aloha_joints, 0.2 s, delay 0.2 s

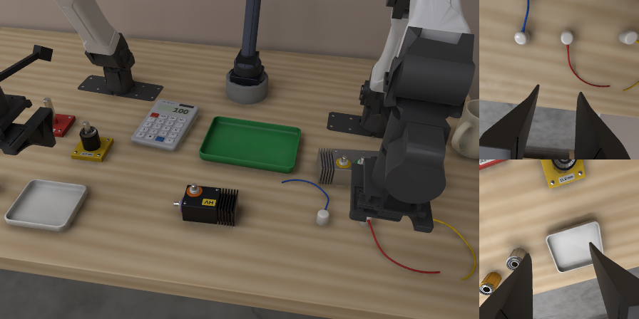R joints 1 28 73 83 86 1, 397 -284 911, -6 7 -100, 0 100 7, 75. L joints 1 23 81 75 90 3, 394 292 903, 2 0 -100, -3 100 0, 50. Camera 875 193 1385, -73 -17 -67, -24 97 2
[0.017, 0.396, 1.415, 1.313, 1.568, 0.049, 0.67, 0.013, 0.489, 1.267, 1.444, 1.503, 0.009, 1.00]

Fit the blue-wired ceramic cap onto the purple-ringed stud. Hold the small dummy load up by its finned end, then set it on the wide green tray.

[0.096, 0.262, 1.615, 1.152, 1.575, 0.099, 0.67, 0.243, 0.474, 1.311, 1.361, 1.461, -0.157, 1.00]
